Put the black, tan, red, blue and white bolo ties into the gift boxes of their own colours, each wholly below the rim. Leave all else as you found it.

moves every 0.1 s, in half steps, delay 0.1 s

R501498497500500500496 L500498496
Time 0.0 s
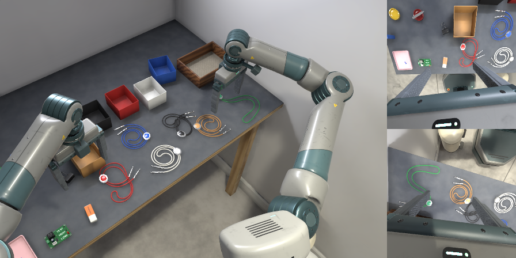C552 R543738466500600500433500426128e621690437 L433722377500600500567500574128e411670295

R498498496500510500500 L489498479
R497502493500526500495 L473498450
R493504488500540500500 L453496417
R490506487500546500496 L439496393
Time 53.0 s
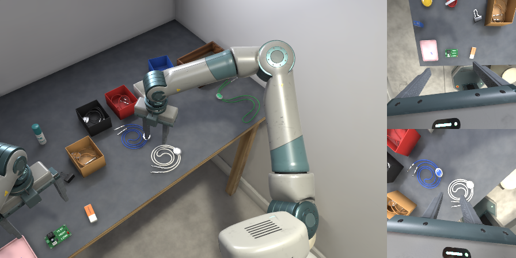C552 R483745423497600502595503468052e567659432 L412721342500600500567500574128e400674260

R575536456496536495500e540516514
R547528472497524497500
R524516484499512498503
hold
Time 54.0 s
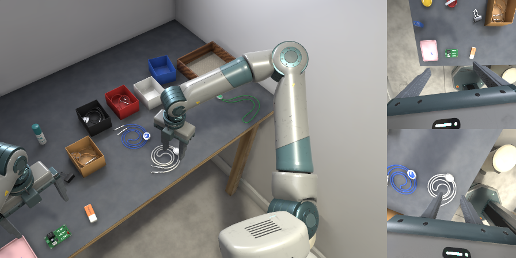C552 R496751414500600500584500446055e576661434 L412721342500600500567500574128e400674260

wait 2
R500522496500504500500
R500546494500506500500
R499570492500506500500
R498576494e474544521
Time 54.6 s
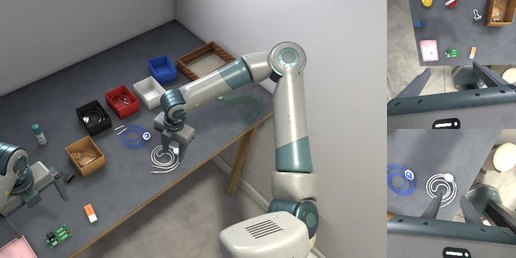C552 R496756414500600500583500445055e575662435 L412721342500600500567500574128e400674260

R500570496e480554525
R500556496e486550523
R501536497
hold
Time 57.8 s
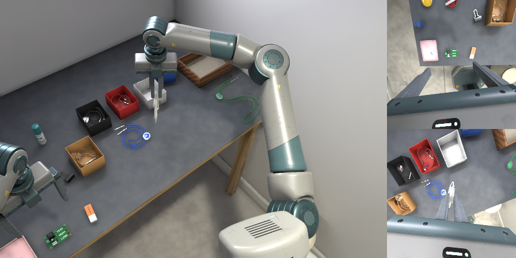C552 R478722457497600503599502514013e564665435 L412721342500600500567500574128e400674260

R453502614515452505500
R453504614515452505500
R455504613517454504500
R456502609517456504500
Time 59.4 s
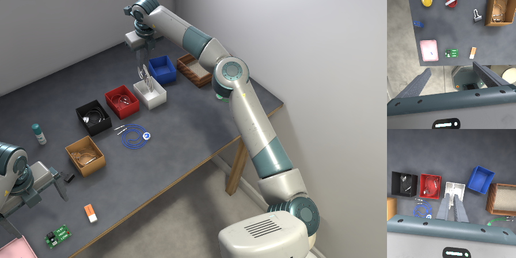C552 R464723493490598514579500561013e537676432 L412721342500600500567500574128e400674260

hold
hold
hold
hold
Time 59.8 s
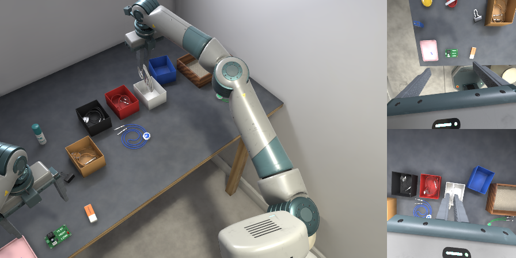C552 R464723493490598514579500561013e537676432 L412721342500600500567500574128e400674260

hold
hold
hold
hold
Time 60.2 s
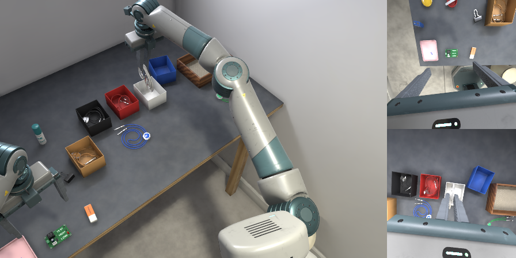C552 R464723493490598514579500561013e537676432 L412721342500600500567500574128e400674260

hold
hold
hold
R501528497497500497500
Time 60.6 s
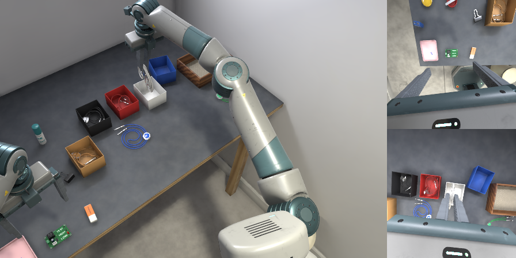C552 R464723494490598514579500561013e537676432 L412721342500600500567500574128e400674260

R500560496494500496500
R500588494491498493500
R500600494491498493500
R504600500491498493500
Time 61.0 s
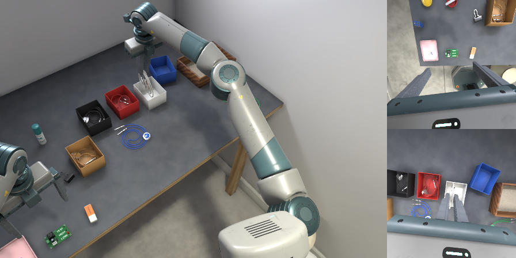C552 R464733493492599511579500561013e536680433 L412721342500600500567500574128e400674260

R513594505
R525580520497500497500
R536568531
R536566531499500498500
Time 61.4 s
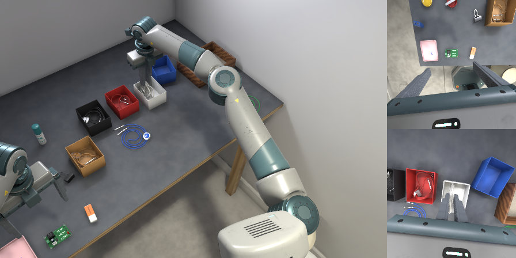C552 R466748495495600507579500562013e535688436 L412721342500600500567500574128e400674260

R526568522
R513572510499500498500
R504566500497500499513
R500548496
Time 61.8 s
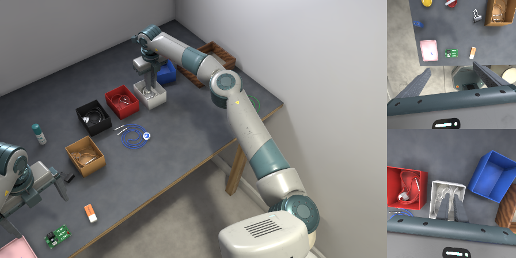C552 R470760499496600506579499562013e537694438 L412721342500600500567500574128e400674260

hold
hold
hold
hold
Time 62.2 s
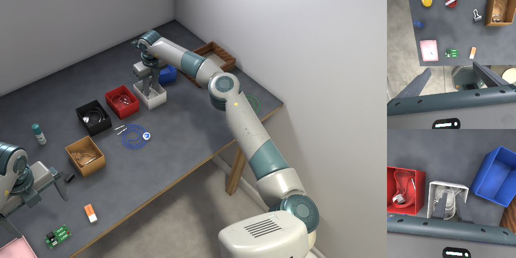C552 R469764499496600505579500562026e537698439 L412721342500600500567500574128e400674260

hold
hold
hold
hold
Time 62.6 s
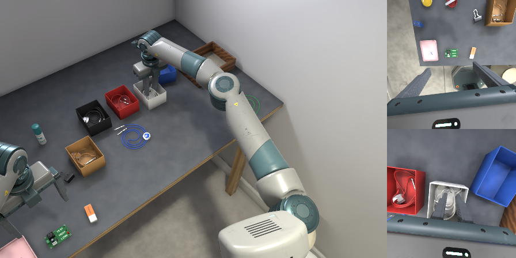C552 R469764499496600505579500562026e537698439 L412721342500600500567500574128e400674260

hold
hold
hold
hold
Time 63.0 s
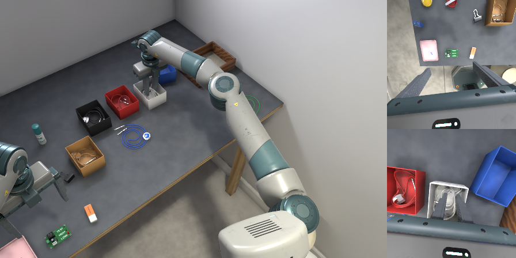C552 R469764499496600505579500562026e537698439 L412721342500600500567500574128e400674260

hold
hold
hold
hold
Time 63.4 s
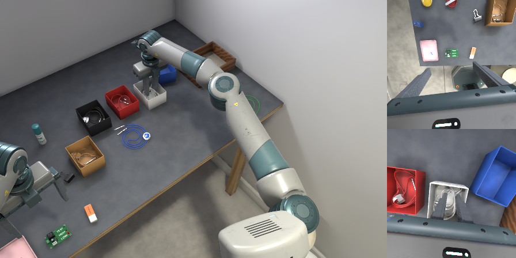C552 R469764499496600505579500562026e537698439 L412721342500600500567500574128e400674260

hold
hold
hold
hold
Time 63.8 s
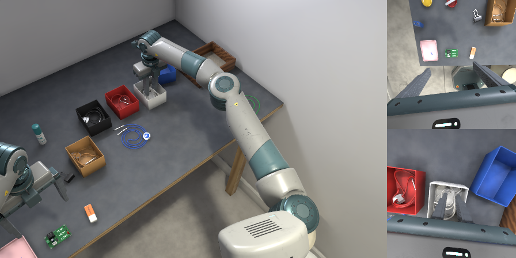C552 R469764499496600505579500562026e537698439 L412721342500600500567500574128e400674260

hold
hold
hold
hold
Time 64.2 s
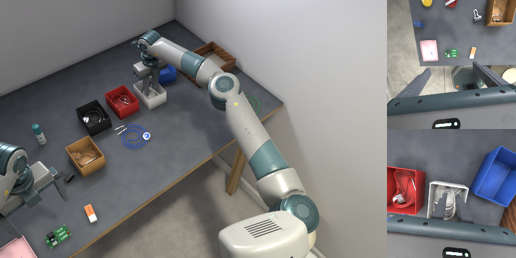C552 R469764499496600505579500562026e537698439 L412721342500600500567500574128e400674260

hold
hold
hold
hold
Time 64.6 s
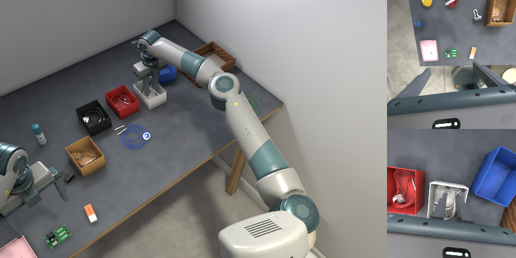C552 R469764499496600505579500562026e537698439 L412721342500600500567500574128e400674260

hold
hold
hold
hold
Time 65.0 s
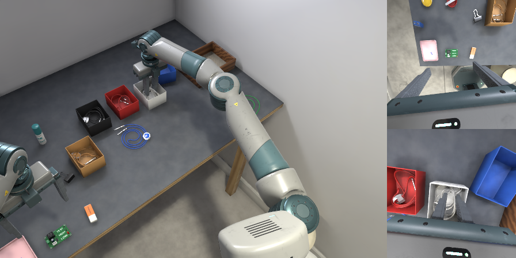C552 R469764499496600505579500562026e537698439 L412721342500600500567500574128e400674260

R503470497502500499500
R503438497503500501500
R501404491506500504500
R498390479506498504506
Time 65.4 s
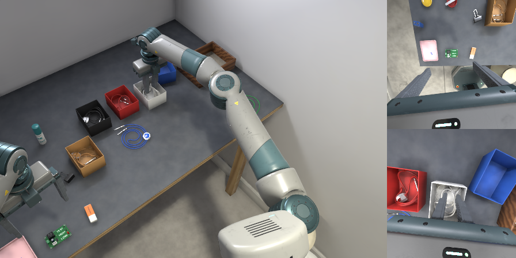C552 R469759499496600506579500562026e537696439 L412721342500600500567500574128e400674260

R493406451503488501500e517440489
R487434419498474496506
R482468393495464493500
R478486377494460491506
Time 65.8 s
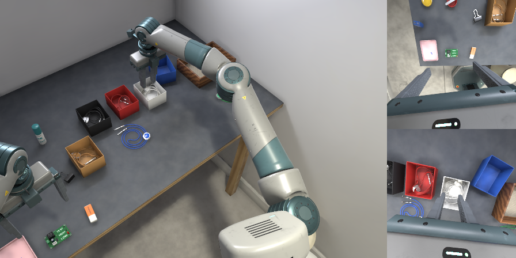C552 R467745491495600508573499568038e541686438 L412721342500600500567500574128e400674260

R478498371493460492500
R476502367493458492506
R476514367491458493500
R478524373491458495504
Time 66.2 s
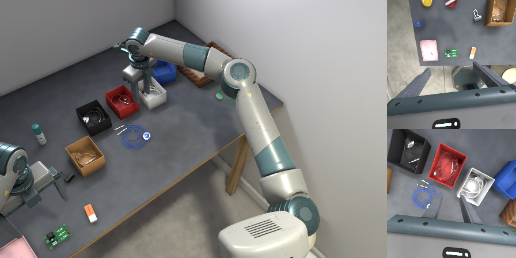C552 R463745470498600504556498583050e545682438 L412721342500600500567500574128e400674260

R482534393494464496500
R488536417497470497500
R492528449497482499500
R496514474
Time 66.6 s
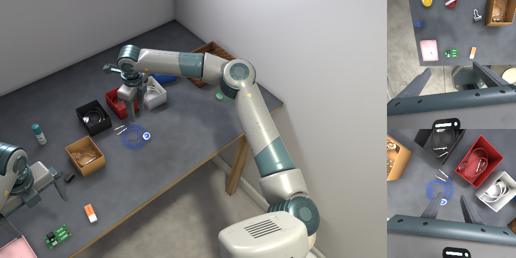C552 R460750454500600501538499592054e544682438 L412721342500600500567500574128e400674260

hold
hold
hold
hold
R502522499500498500500
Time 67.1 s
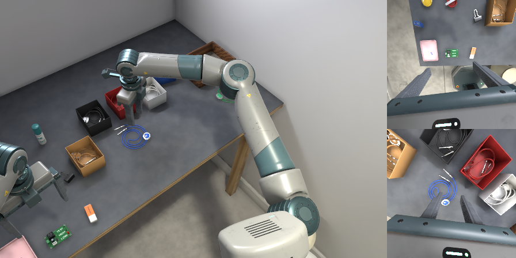C552 R459751452500600500536500593054e544683438 L412721342500600500567500574128e400674260

R502546499
R504570500
R503576501500498500500e497536508
R504570500e494532507
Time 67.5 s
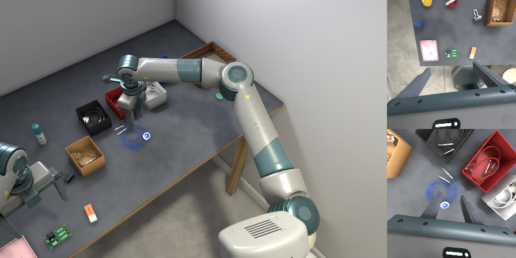C552 R459759452500600500535500594054e544686439 L412721342500600500567500574128e400674260

R502556499
R504536498
hold
R502504499
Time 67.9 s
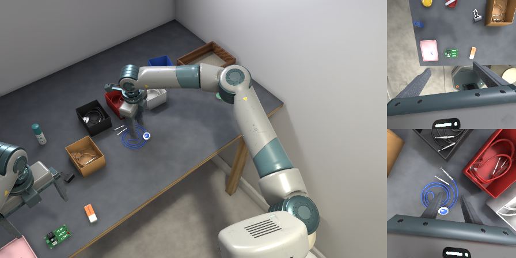C552 R459768452500600500535500594054e543690440 L412721342500600500567500574128e400674260

R502500499500500500460
R502498499500500500460
R502498499500500500465
hold
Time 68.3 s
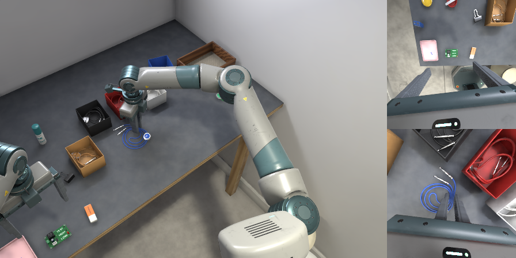C552 R460768452500600500535500594014e544691440 L412721342500600500567500574128e400674260

hold
hold
R501468497
R501438497
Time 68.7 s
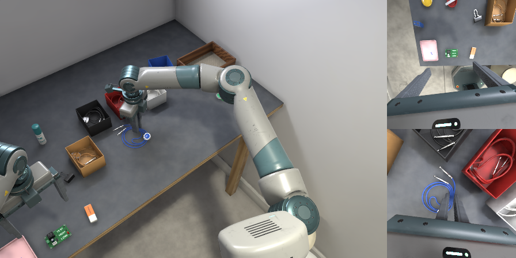C552 R460768452500600500535500594014e544691440 L412721342500600500567500574128e400674260

R501402497
R501384497501498502500
R501382497500488500500
R502390499500476500500
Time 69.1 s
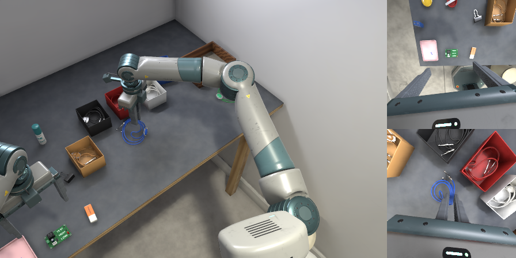C552 R460753452500600500534500594014e544685439 L412721342500600500567500574128e400674260

R501400497500464500500
R504410498500456500497
R503416501500452500500
R506424509500450500500
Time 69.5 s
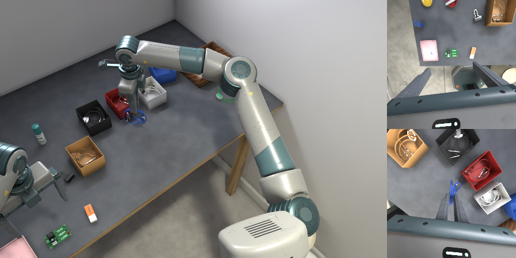C552 R459737452500600500515500599014e544678436 L412721342500600500567500574128e400674260

R506434515500448500500
R510442524502448499500e485480484
R513452531504450500500
R514460540510450503500
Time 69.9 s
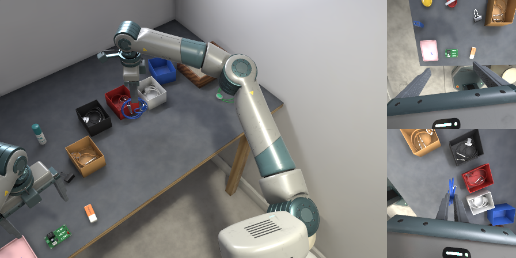C552 R460727455500600500486500599014e542675434 L412721342500600500567500574128e400674260

R518470549512450504500
R521480556514450503500
R522488564514452503500
R524494570514452503500
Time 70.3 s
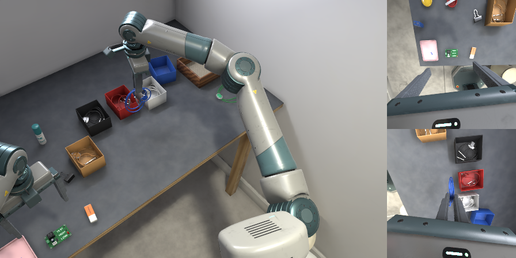C552 R463722463497600506458493591013e544673434 L412721342500600500567500574128e400674260

R526498574515452500500
R526498574515452500500
R524498575517452500500
R525498576517452500500
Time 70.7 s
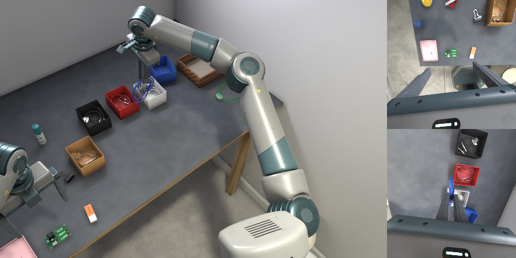C552 R467722475494599513436486575013e548674436 L412721342500600500567500574128e400674260

R524500575516450498500
R526500574516452498500
R526500574518452497500
R526498574518452497500
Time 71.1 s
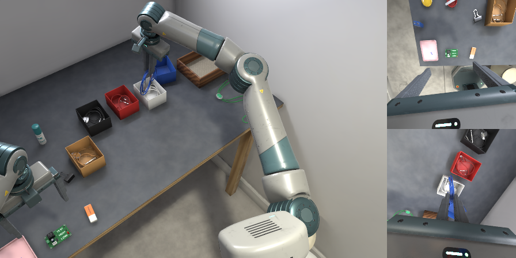C552 R471722488491598519417482553013e551676438 L412721342500600500567500574128e400674260

R526498574519452494500
R525498576519452494500
R525500576520454492500
R524500575520454492500
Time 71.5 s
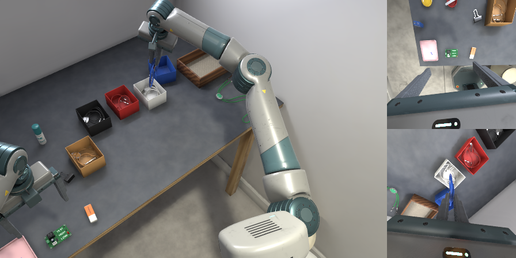C552 R475723500487596526406480527013e554678439 L412721342500600500567500574128e400674260

R524498575520454492500
R526498574520454492500
R526498574522454491500
R526500574521454489497
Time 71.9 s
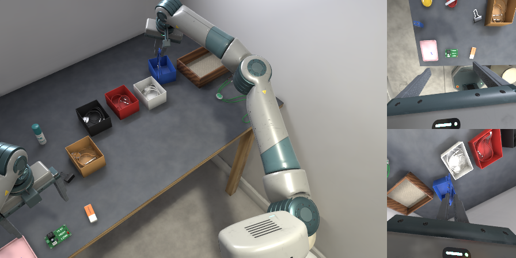C552 R479723513484593532401483499013e555680440 L412721342500600500567500574128e400674260

R524498575523454488500
R524498575523456488500
R523498568523460486497
R522498560519464488500
